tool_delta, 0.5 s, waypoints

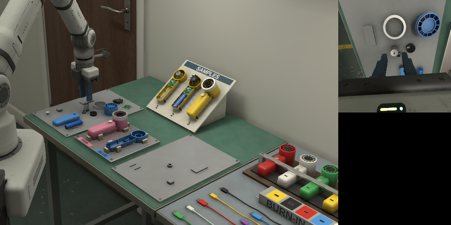R -280 881 1853, 0 100 0, 67 0 -75, 32. Base. Camera 942, 1 45 89, 100 -2 0

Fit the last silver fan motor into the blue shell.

R500500527500500500500
